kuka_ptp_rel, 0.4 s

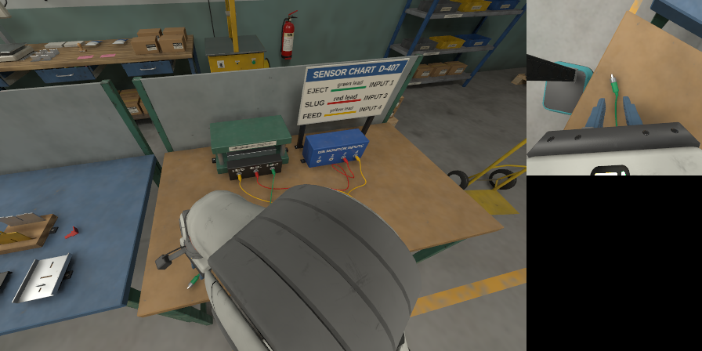R joints -105 31 113 25 39 -111, -127 454 54, -26 -7 -96, -29 96 0, 32. Torso joints 511. Base. Head 61 49. Camera -40 218 679, 32 57 -76, 87 -49 0

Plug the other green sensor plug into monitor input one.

SET_base({forward -26.7, left 0.0, turn_left -0.01})
